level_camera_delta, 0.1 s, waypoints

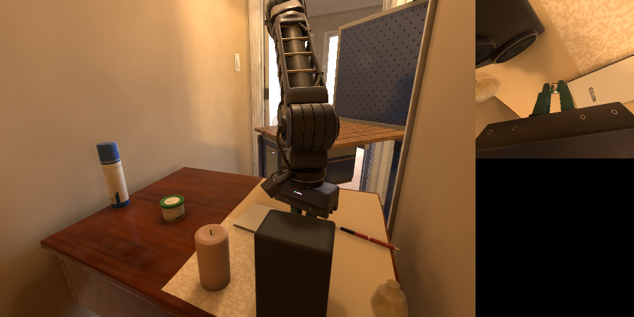R 119 297 386, 0 100 0, -70 0 72, 17. Camera 361, -1 31 95, 100 5 0

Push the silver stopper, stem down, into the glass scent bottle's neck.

R527456466500501500483
